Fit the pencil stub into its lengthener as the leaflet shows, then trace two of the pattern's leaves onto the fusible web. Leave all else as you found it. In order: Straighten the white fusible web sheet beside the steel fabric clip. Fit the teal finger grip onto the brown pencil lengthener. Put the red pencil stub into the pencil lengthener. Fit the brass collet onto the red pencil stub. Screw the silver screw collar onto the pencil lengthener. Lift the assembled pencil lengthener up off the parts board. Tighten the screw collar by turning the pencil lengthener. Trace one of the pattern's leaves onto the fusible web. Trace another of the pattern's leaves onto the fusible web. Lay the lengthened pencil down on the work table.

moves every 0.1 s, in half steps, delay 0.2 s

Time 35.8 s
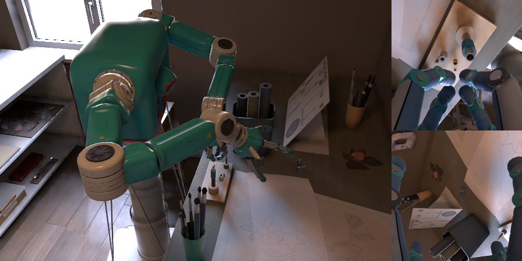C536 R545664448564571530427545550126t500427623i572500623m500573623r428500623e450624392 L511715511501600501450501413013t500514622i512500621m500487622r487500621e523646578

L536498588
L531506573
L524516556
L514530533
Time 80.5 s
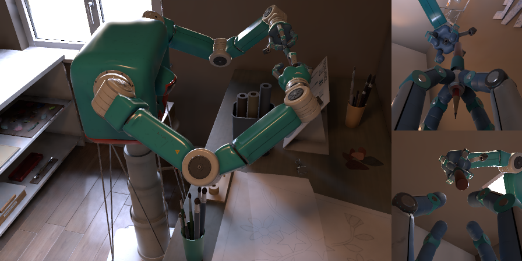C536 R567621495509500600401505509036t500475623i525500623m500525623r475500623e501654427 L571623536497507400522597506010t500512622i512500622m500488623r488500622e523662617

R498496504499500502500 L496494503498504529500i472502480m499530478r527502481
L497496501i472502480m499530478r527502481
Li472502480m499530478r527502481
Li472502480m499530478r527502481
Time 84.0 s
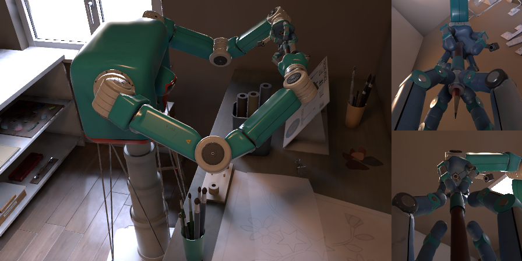C536 R571622517509500600400503509036t500475623i525500623m500525623r475500623e508653437 L571621538491500400486599501010t500512622i512500622m500488623r488500622e523662617

Li472502480m499530478r527502481
Li472502480m498530478r527502481
Li472502480m498530478r527502481
Rt500506500i495500500m500496501r505500500 Lt500478485i470502477m499531475r529502478
Li470502477m499532475r529502478
Ri495500500m500496500r505500500 Li470502477m499532475r530502478
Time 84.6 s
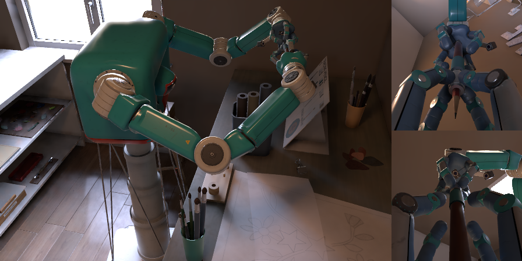C536 R570621517509500600400503509036t500475623i525500623m500525623r475500623e507653437 L571621538491500400486599501010t500512622i512500622m500488623r488500622e523662617

Rt500506500i494500500m500494500r506500500 Li470502477m499532475r529502478
Rt500505500i495500500m500494500r506500500 Li470502477m498532475r529502478
Rt500506500i494500500r506500500 Li470502477m498532475r529502478
Rt500506500i494500500m500494500r506500500 Li470502477m498532475r529502478
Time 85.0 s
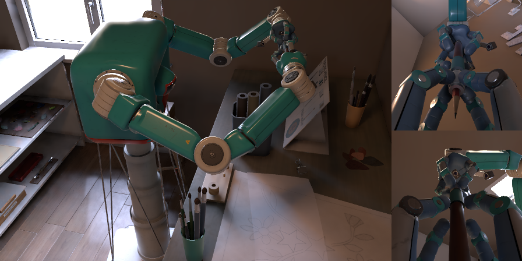C536 R570621517509500600400503509026t500482623i520500623m500521623r480500623e507653437 L571621538491500400486599501010t500512622i512500622m500488623r488500622e523662617

Rt500506500i494500500m500494500r506500500 Li470502477m498532475r529502478
Rt500506500i494500500m500494500r506500500 Li470502477m498532475r529502478
Rt500501499i498500499m500498499r506500499 Li470502477m498532475r529502478
Rt500507496i491500495m500490495r509500495 Li470502477m498532475r529502478
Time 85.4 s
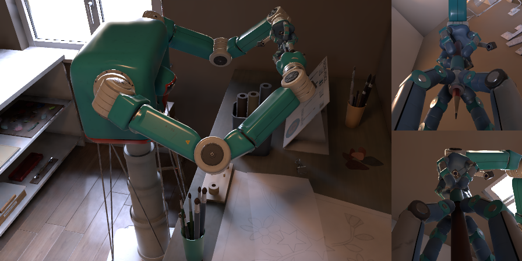C536 R570621517509500600400503509013t500488624i514500624m500515624r487500624e507653437 L571621538491500400486599501010t500512622i512500622m500488623r488500622e523662617

Rt500516490i478500486m500477486r521500486 Li470502477m498532475r529502478
Rt500523484i468500475m500468476r531500475 Li470502477m498532475r529502478
Rt500524483i466500473m500466473r532500474 Li470502477m498532475r529502478
Rr531500475 Li470502477m498532475r529502478
Rt500522484 Li470502477m498532475r530502478
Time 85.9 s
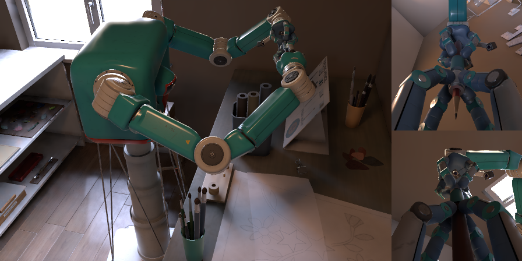C536 R570621517509500600400503509009t500491623i512500623m500513623r490500623e507653437 L571621538491500400486599501010t500512622i512500622m500488623r488500622e523662617

Ri467500474 Li470502477m498532475r530502478
Li470502477m498532475r529502478
Li470502477m498532475r529502478
Li470502477m498532475r530502478
R498496499501500512500 L497498501498500487500i470502477m498532475r530502478
R498496499502500533500 L497498501497500469500i470502477m498532475r530502478
R496498500504500559500 L497496501495500443500i470502477m498532475r530502478
R496498500506500585500e496482482 L497496501491500416500i470502477m498532475r530502478e498508487
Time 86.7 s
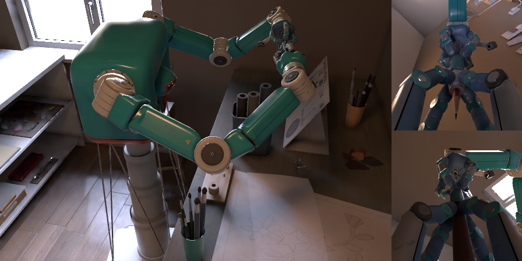C536 R570621517509500600400499509008t500491623i512500623m500513623r490500623e507653437 L571621538491500400490599501010t500512622i512500622m500488623r488500622e523662617

R497496501507500600500 L497496501490500401500i470502477m498532475r530502478
R498496499508500602500 L497496501490500397500i470502477m498532475r530502478
R497498501507500604500e497474480 L497496501490500397500i470502477m498532475r530502478
R497498501508500607500 L497496501490500397500i470502477m498532475r530502478
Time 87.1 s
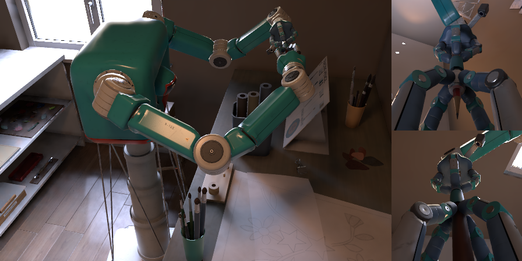C536 R570621517509500600418444507008t500491623i512500623m500513623r490500623e507650434 L571621538491500400546589496010t500512622i512500622m500488623r488500622e523663615

R496498498508500607500 L496496500490500397500i470502477m498532475r530502478e498506487
R496496498507500604500e499498497 L496496500490500397500i470502477m498532475r530502478
R498496499507500604500e500508504 L497498501489500394500i470502477m498532475r530502478
R497498501507500604500 L499498502490500397500i470502477m498532475r530502478
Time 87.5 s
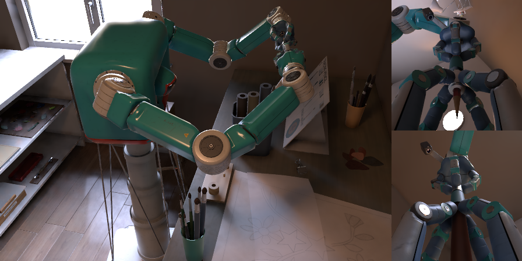C536 R570621517509499600483401501008t500491623i512500623m500513623r490500623e506644430 L571621538491500400595531491010t500512622i512500622m500488623r488500622e523664613

R498498499506500606500e499496497 L499496502490500397500i470502477m498532475r530502478
R498498499507500604500m501467473r530501476e499506502 L497496501490500397500i470502477m498532475r530502478
R498498499508500607500m501467473e500502500 L497496501489500394500i470502477m498532475r530502478
R498498499508500607500i467501473m501467473e498502499 L497496501491500395500i470502477m498532475r530502478
